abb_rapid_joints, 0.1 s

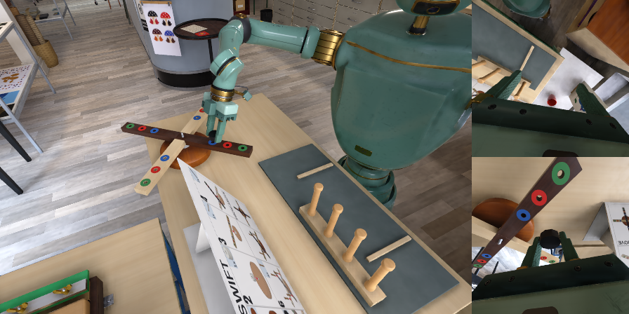R joints 123 59 -108 105 -121 89 -155, 568 -318 150, 33 -3 -94, 7 100 -1, 36. L joints 147 65 -108 112 164 -131 95, 420 326 278, 0 0 -100, 0 100 0, 110. Torso joints 241. Base. Camera 918 186 625, -48 -55 -69, -72 69 -5
T_ROB_R: MoveAbsJ [122.9,58.6,-108.0,105.2,-121.4,89.0,-154.8], vmax, fine, tool0;
T_ROB_R: g_MoveTo 35.8;
T_ROB_L: MoveAbsJ [147.3,64.7,-108.4,112.1,163.6,-131.0,95.2], vmax, fine, tool0;
T_ROB_L: g_MoveTo 110.0;
Set_torso [240.6];
Set_base [0.0,0.0,0.0];

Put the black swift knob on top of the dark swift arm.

T_ROB_R: MoveAbsJ [123.0,61.1,-109.1,99.4,-122.5,89.9,-156.2], vmax, fine, tool0;
T_ROB_R: g_MoveTo 26.0;
Set_base [0.0,-0.2,0.0];
